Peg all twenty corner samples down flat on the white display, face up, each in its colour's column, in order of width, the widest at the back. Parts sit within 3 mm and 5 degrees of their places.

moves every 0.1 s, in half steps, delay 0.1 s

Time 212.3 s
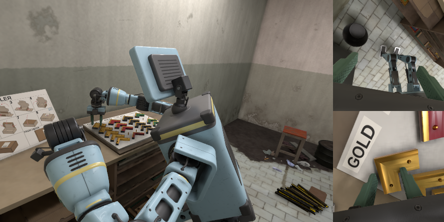C520 R397647555499600500600501506043e474599555 L443613375504597526520474594110e491594313

hold
hold
R500502500
R505474502499502503500
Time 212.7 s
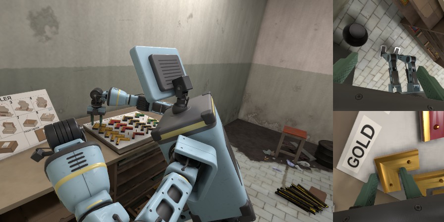C520 R397647555499600500600501506042e474599555 L443613375504597526520474594110e491594313

R531450516499510504500
R564444530499516503505
R585462541498522501500
R592480543498524501500
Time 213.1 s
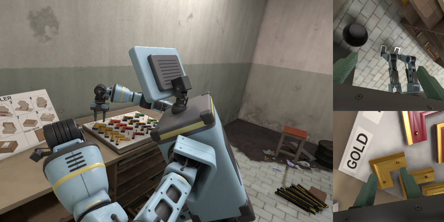C520 R404639558498600500600502500047e481597565 L443613375504597526520474594110e491594313

R597492544499524498500
R599498543499524498500
R599500543499524498500
R597500545499524498500
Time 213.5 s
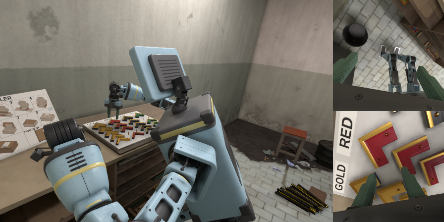C520 R424637568497600500598503482047e499599583 L443613375504597526520474594110e491594313

R598498547499524498500
R597500545497524497500
R599500545497524499500
R597500544499524498500
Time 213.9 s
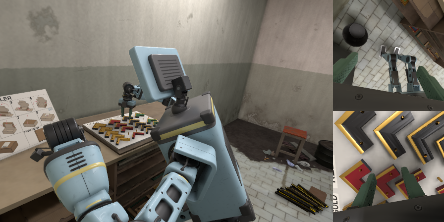C520 R445636577498600500594502465047e519601593 L443613375504597526520474594110e491594313

R597500544499524498500
R595500544499524498500
R597500545499524498500
R597500544499524498500
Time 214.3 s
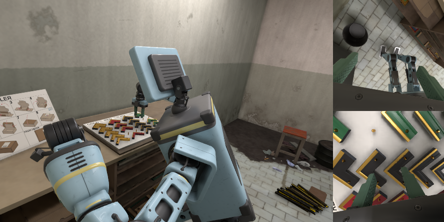C520 R466636587498600500586502448047e541600598 L443613375504597526520474594110e491594313

R597500544499524498500
R594500542499524498500e596492489
R595500544499524498500e594498483
R597500545499524498500
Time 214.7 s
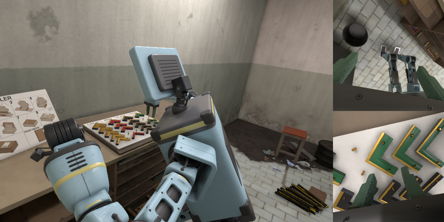C520 R484636595499600500576501436047e563597596 L443613375504597526520474594110e491595313

R597500544500524500500
R597500544500524500500
R595502544499524498500
R595506544501522497500e569498462
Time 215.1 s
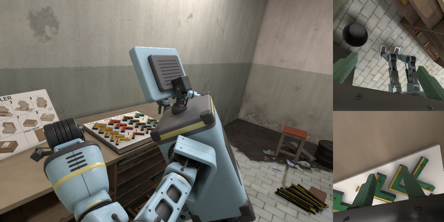C520 R508636606499600500561501421047e583596590 L443613375504597526520474594110e491595313

R595514544501524497500e563504462
R595518544500524500500e560504459
R590518542500522500500e553498459
R584514538499520498500e543500465
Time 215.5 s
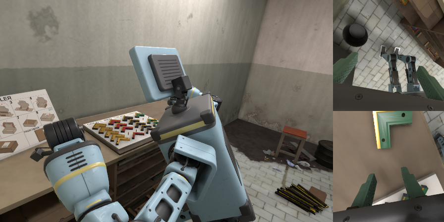C520 R529639615500600500547500412047e597596581 L443613375504597526520474594110e491594313

R566508529499516498500e531498474
R544506520502512499500e521502482
R521502511502506499500
R508500504
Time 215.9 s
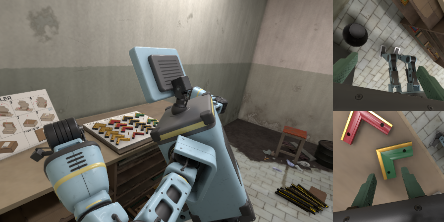C520 R543641622500600500535500406047e604596575 L443613375504597526520474594110e491595313

hold
hold
R490514497
R483530495
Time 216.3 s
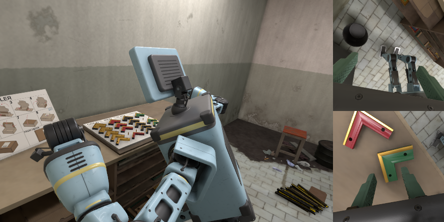C520 R544641622500600501535500406047e605596575 L443613375504597526520474594110e491595313

R486544497
R493548498
R497542499
R499530498e500510500
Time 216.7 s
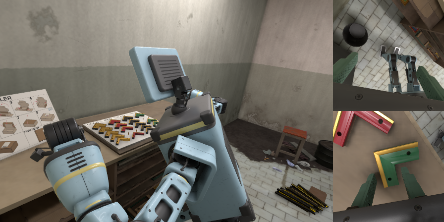C520 R542651621501600500535500406047e604596575 L443613375504597526520474594110e491595313

R500514500
R500504500
hold
R500500500500500500460
R500500500500500500460
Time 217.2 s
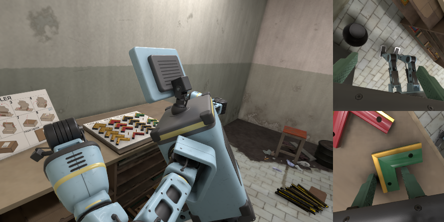C520 R542653621500600500535500406047e604598575 L443613375504597526520474594110e491595313

R500500500500500500460
hold
R500496500
R500476500
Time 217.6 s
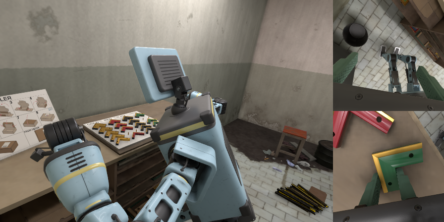C520 R542653621500600500535500406030e604598575 L443613375504597526520474594110e491595313

R500452500
R495428498500496500500e492494507
R488412496500492500500e488476509
R475406494500484500500e479444512
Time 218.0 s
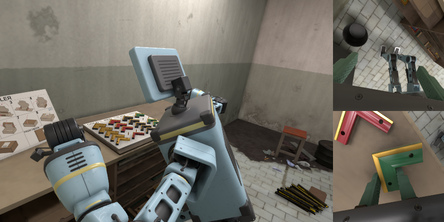C520 R541644621500600501536500407030e603596576 L443613375504597526520474594110e491595313

R462410490499476498500e471432515
R452432485500470500500e466442517
R445458484500466500500e467452514
R443482483498462501500
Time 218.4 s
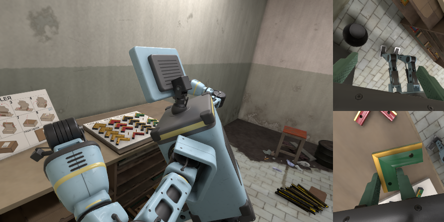C520 R534625619501600501550500414030e598584578 L443613375504597526520474594110e491594313

R443496483498462501500
R443502484500464500500
R443500484500464500500
R443500484501464502500
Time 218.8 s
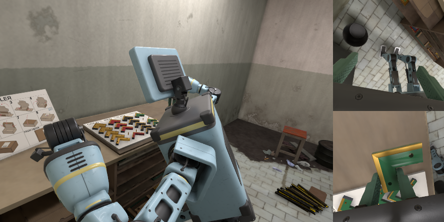C520 R522623615501600500572500431030e590582584 L443613375504597526520474595110e491595313

R443500484500464500500
R445500484500464500500
R444500482500464500500
R443504483500464500500
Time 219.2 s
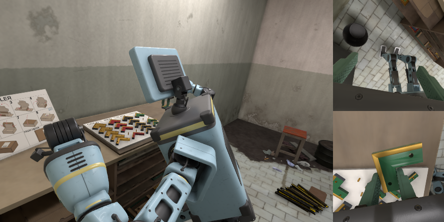C520 R509623612501600500588500453030e581585589 L443613375504597526520474594110e491595313

R443508484500464500500
R443514484501464502500
R445518484501464502500
R447518483500466500500
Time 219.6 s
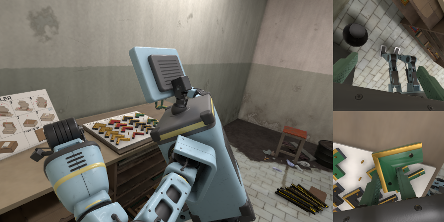C520 R497625608500600500598500479030e570590594 L443613375504597526520474594110e491595313

R450516486500470500500
R462510488500476500500
R476504492500482500500
R488500496
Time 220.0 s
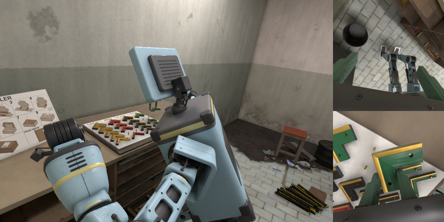C520 R487628606500600500600500500030e560596597 L443613375504597526520474594110e491595313

R496500499
hold
hold
R478510504
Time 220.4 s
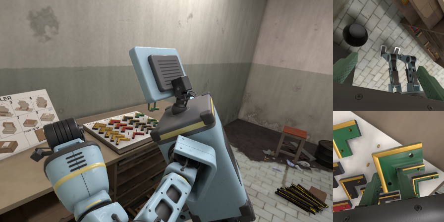C520 R485628605500600500600500505030e558597597 L443613375504597526520474594110e491595313

R456524508
R439544507
R435556509
R453556506
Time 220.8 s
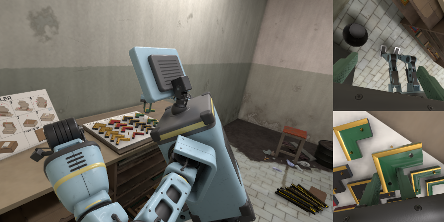C520 R475635606500600500600500505030e550602598 L443613375504597526520474594110e491595313

R478548504
R494532500
R500518500
R500512500
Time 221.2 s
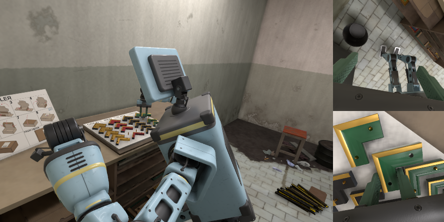C520 R470644607500600500600500505030e545606598 L443613375504597526520474594110e491595313

R500514500
R500518500
R500520500
R500524500
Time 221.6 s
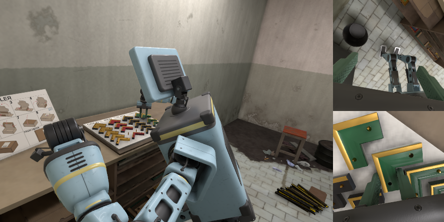C520 R470647607500600500600500505030e545606598 L443613375504597526520474594110e491595313

R500530500498500501510
R500524500498500501507
hold
hold
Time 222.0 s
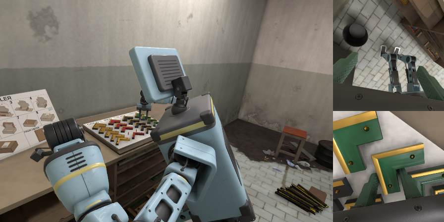C520 R470651607499600499600501505040e546606598 L443613375504597526520474594110e491595313

R497498499
R498472501502498499500e496488501
R499446503e494488500
R501456515500500500500
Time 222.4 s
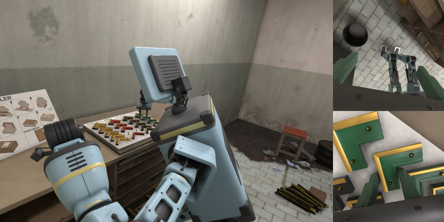C520 R470647607500600500600500506037e546605598 L443613375504597526520474595110e491595313

R499488528
R497516522
R498530507501500502500
R500534500501500504500
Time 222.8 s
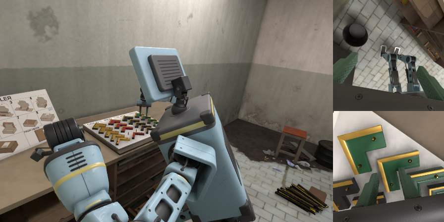C520 R470645611500600500600500506037e544605598 L443613375504597526520474594110e491595313

R500532500499500504500
R500532500
hold
hold
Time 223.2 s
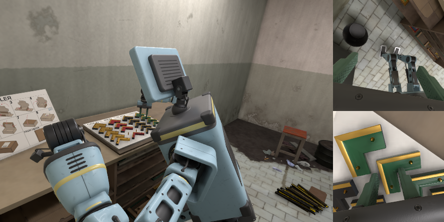C520 R470647611498600501600502506037e546605598 L443613374504596526520474594110e491594313

hold
R501498502
R508470504499502503500
R539448509499506504500
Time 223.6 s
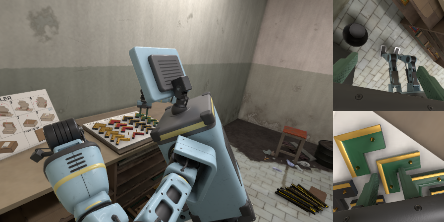C520 R470646611499600500600501506037e545605598 L443613375504597526520474594110e491595313

R576446515501510502500
R597462522500514500500
R603482524497514499500
R607494525497514499500e597440473
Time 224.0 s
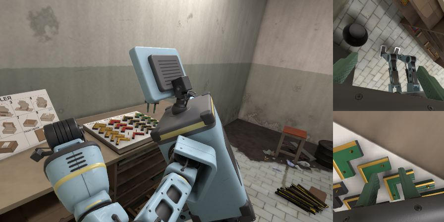C520 R487637615498600501600502497037e559597597 L443613375504597526520474594110e491595313

R609498524499514498500e594446466
R609498524500516500500e586456462
R607498525500516500500
R607502525499514498500
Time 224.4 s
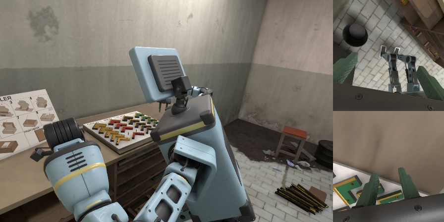C520 R507636620499600501599502488037e579585590 L443613375504597526520474594110e491595313

R609500524499514498500
R607500525499514498500e559484457
R607504525499516498500
R607512525499516498500
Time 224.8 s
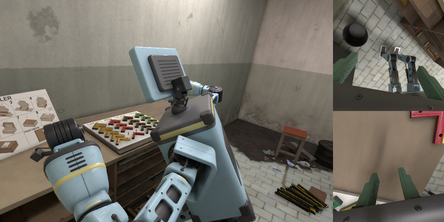C520 R534636625499600500597501476037e594578580 L443613375504597526520474594110e491595313

R607518525499514498500
R603518524502514499500e538502465
R596516523502514499500e532508471
R575510518499510498500e522504479
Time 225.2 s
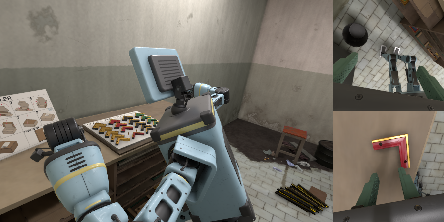C520 R554639630500600500594500466037e604577571 L443613375504597526520474594110e491595313

R551504511499506498500e512500487
R525502506
hold
hold
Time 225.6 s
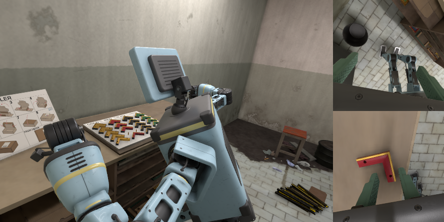C520 R566641633500600500592500461037e607578568 L443613375504597526520474594110e491595313

hold
R495516493
R493532488
R496544489
R498548494
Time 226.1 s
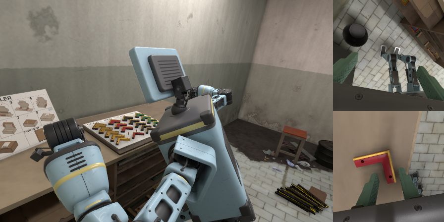C520 R565645631501600500592499461037e607578568 L443613375504597526520474594110e491595313

R497540497
R497528499e501514504
R500514500
hold
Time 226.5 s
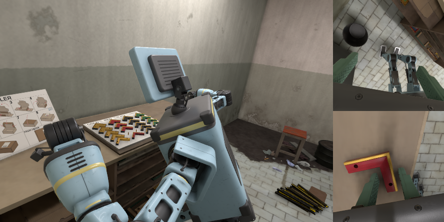C520 R565653630501600500592499461037e607581569 L443613375504597526520474594110e491595313

hold
R500498500500502500463
hold
R500500500
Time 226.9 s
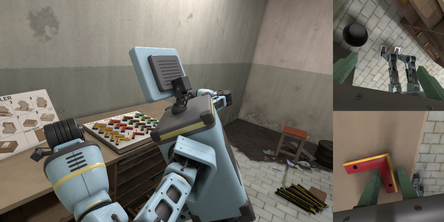C520 R565653630501600500592499461026e607581569 L443613375504597526520474594110e491595313

hold
R500496500
R500478500
R499452498500498500500
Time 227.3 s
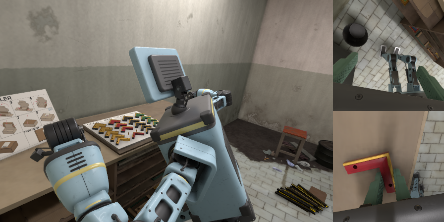C520 R565652630501600500592499461020e607581569 L443613375504597526520474594110e491595313

R493426492500494500500e504480488
R482412485500490500500e502478489
R464414472500480500500e500476489
R451426458500472500500e497478492
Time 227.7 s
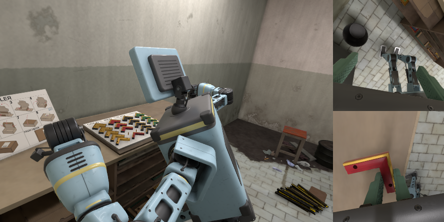C520 R562636628501600501594500466020e608577566 L443613375504597526520474594110e491595313

R442450451500466500500e495486498
R438474448498464501500e495494504
R436492447498462501500e493500509
R436498447498462501500e488504515
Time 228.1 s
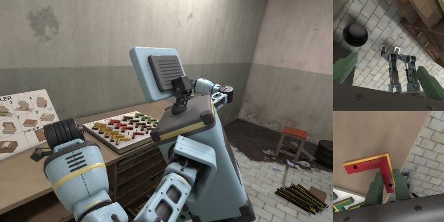C520 R549627618501600501600500491020e607573566 L443613375504597526520474594110e491595313

R437502444500464500500e485508518
R437500444500464500500
R438500446500462500500
R436500447498462501500
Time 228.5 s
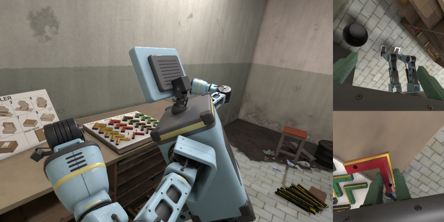C520 R535627606501600501598499519020e604574569 L443613375504597526520474594110e491595313

R436502447498464501500
R438502446498464501500
R438500446500464500500e461520540
R436500447500462500500e454520542
